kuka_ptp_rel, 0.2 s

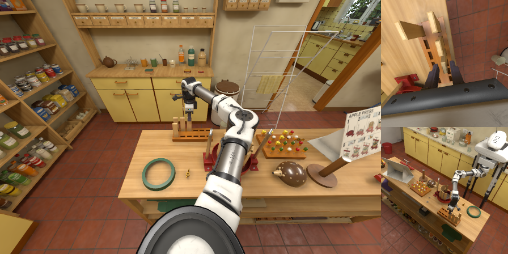R joints 34 95 -94 68 -84 88 -56, 876 8 147, 0 0 -100, 100 2 0, 27. Torso joints 671. Base. Head 0 44. Camera 252 0 666, 72 0 -69, 0 -100 0

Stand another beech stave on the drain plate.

PTP_REL {A1 -0.04, A2 -0.59, A3 -0.42, A4 0.02, A5 -0.39, A6 -0.61, A7 0.04}
